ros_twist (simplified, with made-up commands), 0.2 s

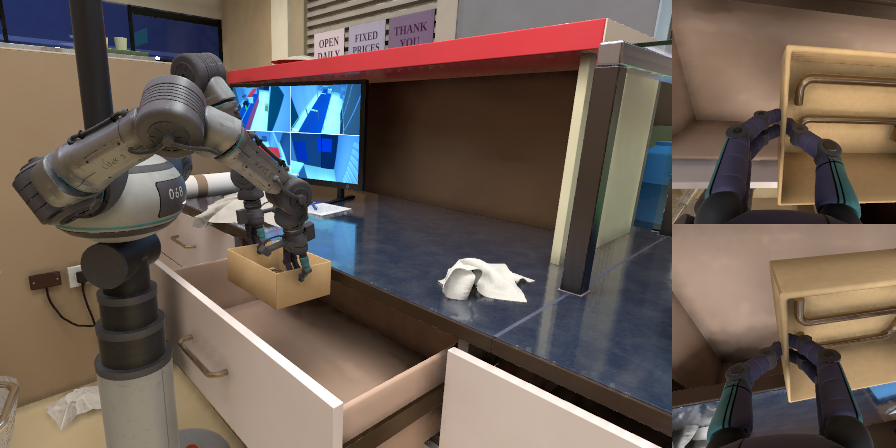R 371 -45 820, 6 26 -96, -73 67 13, 0, tips 0 -5 96, 8 4 96, -8 4 96. L 254 101 819, 9 3 -100, 70 -71 5, 0, tips 0 3 95, 8 -6 97, -8 -5 96. Camera 499 -792 1113, -8 97 -25, 100 9 2

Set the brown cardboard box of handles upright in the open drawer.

right_twist: {linear: {x: -0.001, y: -0.001, z: -0.196}, angular: {x: 0.00, y: 0.00, z: 0.00}}
right_gripper: {position: 0.000}
right_thumb: {thumb_x: 0.000, thumb_y: -0.004, thumb_z: 0.010}
right_index: {index_x: 0.000, index_y: 0.000, index_z: 0.000}
right_middle: {middle_x: 0.000, middle_y: -0.008, middle_z: -0.004}
left_twist: {linear: {x: 0.000, y: 0.000, z: -0.193}, angular: {x: 0.00, y: 0.00, z: 0.00}}
left_gripper: {position: 0.000}
left_thumb: {thumb_x: 0.000, thumb_y: 0.000, thumb_z: 0.000}
left_index: {index_x: 0.000, index_y: 0.000, index_z: 0.000}
left_middle: {middle_x: 0.000, middle_y: 0.000, middle_z: 0.000}
